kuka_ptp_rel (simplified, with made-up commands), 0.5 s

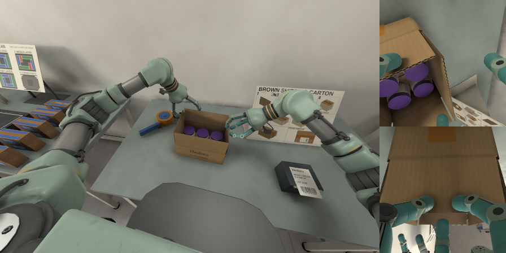R joints 66 36 -56 94 125 -89 -73, 531 -64 177, 1 69 -72, -86 37 35, 27, tips 0 -21 146, 19 11 146, -19 11 146. L joints 76 39 -62 95 106 -97 -82, 608 159 201, 35 -33 -88, 91 33 24, 111, tips 0 64 147, 55 -31 147, -55 -32 147. Torso joints 315. Base. Head 14 45. Camera 105 20 592, 68 17 -71, 25 -97 0

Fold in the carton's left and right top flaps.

R: PTP_REL {A1 -2.33, A2 -6.25, A3 -1.71, A4 -1.78, A5 -7.23, A6 3.56, A7 0.97}
R: GRIP(27.7)
L: PTP_REL {A1 -1.86, A2 -5.56, A3 -2.09, A4 -0.34, A5 -5.71, A6 2.03, A7 3.81}
L: GRIP(111.8)
